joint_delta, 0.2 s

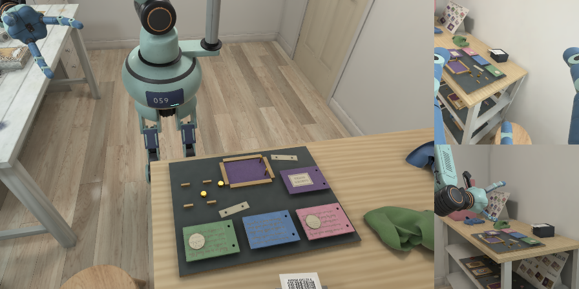R joints 78 23 121 70 107 -50, 263 -252 324, 79 61 -7, 59 -78 -20, 142, tips 0 -82 147, 71 41 147, -71 41 147. Torso joints 260. Base. Camera 927 9 615, -68 16 -72, 19 98 4

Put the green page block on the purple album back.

R501501500499501500500 B523531500
